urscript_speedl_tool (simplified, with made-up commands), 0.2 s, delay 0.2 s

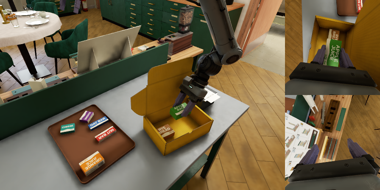R -435 260 1130, -26 87 -43, -91 -6 42, 94. L 159 503 529, -43 87 -24, -49 0 87, 45. Base. Camera 628, 0 63 78, 100 0 0

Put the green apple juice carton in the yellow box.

right: speedl(in_tool([0.000, 0.000, 0.000, 0.00, 0.00, 0.00]), a=5)
right: rq_move(0)
left: speedl(in_tool([-0.002, 0.007, 0.003, 0.00, 0.00, 0.00]), a=5)
left: rq_move(137)
set_base([0.000, 0.000, 0.00])
